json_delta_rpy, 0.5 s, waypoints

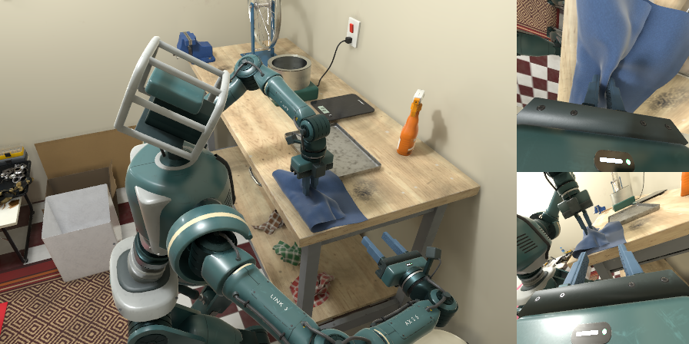R 459 -252 922, -6 100 0, 98 6 -17, 55. L 386 -20 926, 0 0 -100, 99 11 0, 14. Base. Camera -39 -773 1647, 27 75 -61, 94 -34 -1

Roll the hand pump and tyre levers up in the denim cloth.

{"right": {"grip": 0.49}, "left": {"position": {"x": 0.0, "y": 0.0, "z": 0.1}, "grip": 0.32}, "base": {"forward": 0.1, "left": -0.1, "turn_left": 0.0}}
